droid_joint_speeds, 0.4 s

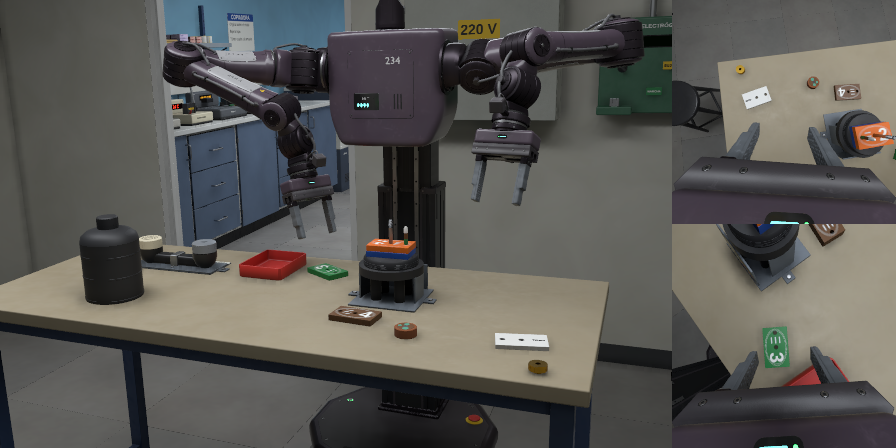R joints 101 49 -123 139 -48 -22 -70, 320 -92 105, 18 29 -94, 86 -52 0, 74. L joints -31 100 35 121 -66 -1 -65, 472 339 233, 40 -9 -91, -23 -97 0, 68. Torso joints 733. Base. Camera 1794 584 501, -90 -38 -23, -38 92 -3

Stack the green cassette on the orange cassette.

[-0.21, -0.19, -0.12, -0.07, 0.24, -0.29, -0.04, 0.33, 0.01, 0.00, 0.00, 0.00, -0.01, 0.01, 0.00, 0.38, -0.001, 0.000, 0.000, 0.000]
